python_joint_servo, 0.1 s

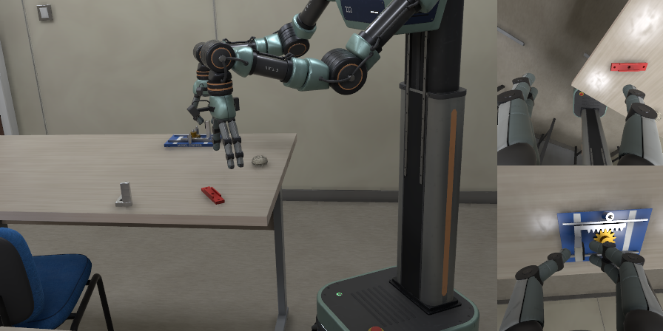R joints 8 41 82 41 -89 25, 458 -502 835, 5 -1 -100, 86 -51 4, 27, tips 0 -23 146, 12 21 146, -12 21 147. L joints 38 -10 70 -8 -108 94, 598 156 925, 0 0 -100, 0 -100 0, 126, tips 0 75 145, 12 -74 147, -12 -74 147. Torso joints 772. Base. Camera 988 1446 1366, -31 -89 -33, -94 35 -6
right.servo_j([0.134, 0.719, 1.424, 0.709, -1.545, 0.434])
right.gripper.move(0.027)
right.move_thumb(0.000, -0.023, 0.146)
right.move_index(0.012, 0.021, 0.146)
right.move_middle(-0.012, 0.021, 0.147)
left.servo_j([0.661, -0.177, 1.222, -0.147, -1.887, 1.635])
left.gripper.move(0.126)
left.move_thumb(0.000, 0.075, 0.145)
left.move_index(0.012, -0.074, 0.147)
left.move_middle(-0.012, -0.074, 0.147)
torso.move(0.772)
base.move(0.000, 0.000, 0.000)

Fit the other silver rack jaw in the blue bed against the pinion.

right.servo_j([0.131, 0.758, 1.475, 0.747, -1.584, 0.465])
right.move_middle(-0.012, 0.022, 0.147)
